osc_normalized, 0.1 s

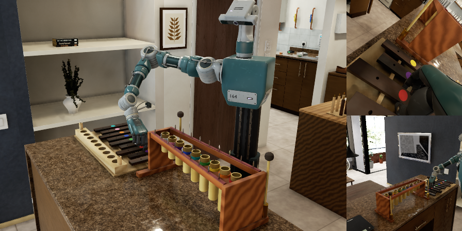R 334 -374 29, 0 0 -100, 47 88 0, 16, tips 15 25 124, 15 69 125, 6 43 74, -10 40 66, -21 39 59. Base. Camera 1519 431 663, -83 -45 -32, -48 88 1

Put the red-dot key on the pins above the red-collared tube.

[0.000, 0.000, 0.000, 0.000, 0.000, 0.000, 0.99, 0.000, 0.013, 0.000, 0.000, 0.000, 0.000, 0.000, 0.000, 0.000, 0.000, 0.000, 0.000, 0.000, 0.000, 0.000, 0.000, 0.000, 0.000]
